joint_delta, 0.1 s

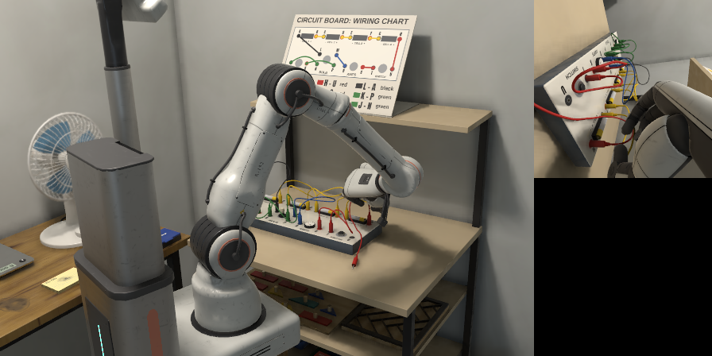R joints 11 22 113 55 75 159, 647 118 847, 63 33 -70, -31 94 16, 8, tips 25 45 155, 25 88 157, 9 61 105, -14 57 94, -31 55 84. Torso joints 380. Camera -537 -967 1519, 56 75 -34, 79 -61 -5

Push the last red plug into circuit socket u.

R502495496485502507499t500500500i500499500m500500500r500500500l501500500
